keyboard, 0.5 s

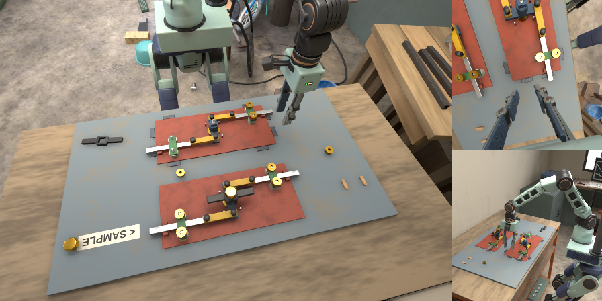R 186 502 442, -1 100 0, -23 -1 97, 41. Base. Camera 615, 2 85 52, 100 -2 0

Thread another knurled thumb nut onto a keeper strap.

> d113 f12 s55 q58 x1
